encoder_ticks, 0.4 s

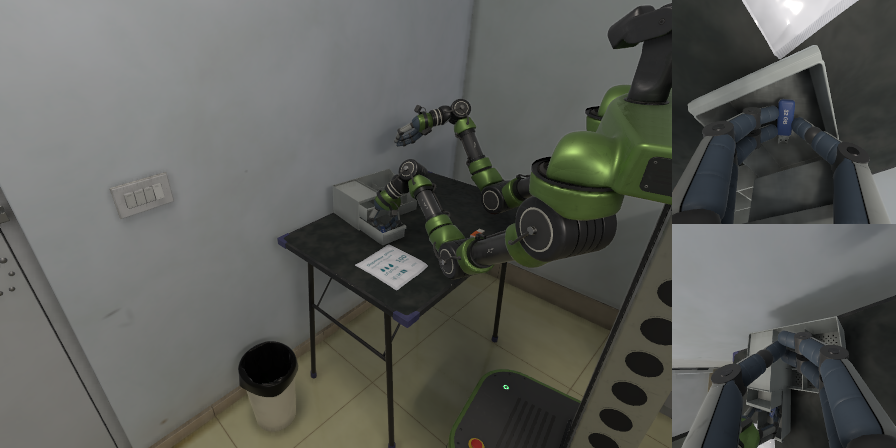R joints 24 44 96 -111 85 -74, 752 -330 1005, 73 22 -64, -18 -85 -50, 0, tips 0 -6 144, 12 2 146, -12 3 146. L joints -35 41 76 -42 -97 -111, 656 -88 770, 15 -5 -99, 72 69 7, 14, tips 0 17 144, 12 -14 146, -12 -14 146. Torso joints 378. Camera 5 941 1486, 56 -66 -50, -78 -63 -4
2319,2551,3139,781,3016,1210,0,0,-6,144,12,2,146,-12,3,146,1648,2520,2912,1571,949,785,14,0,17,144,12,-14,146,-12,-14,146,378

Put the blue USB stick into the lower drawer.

2319,2550,3139,781,3016,1210,0,0,-6,144,12,1,146,-12,2,146,1647,2516,2902,1572,960,795,0,0,12,142,12,-10,145,-12,-10,145,378
